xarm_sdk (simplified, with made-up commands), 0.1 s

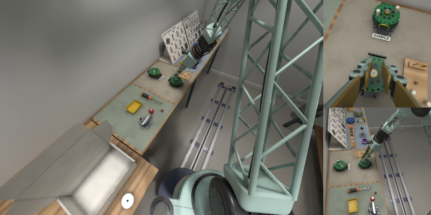R 849 187 110, 19 45 -87, 94 -35 3, 25. Base. Camera 52 219 725, 57 7 -82, 12 -99 0
arm.set_servo_cartesian([848.6, 187.3, 110.0, 178.1, -29.3, 70.4])
arm.set_gripper_position(122)
base.move(0.0, 0.0, 0.0)

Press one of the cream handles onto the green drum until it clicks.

arm.set_servo_cartesian([882.6, 147.1, 108.0, 177.7, -36.9, 65.1])
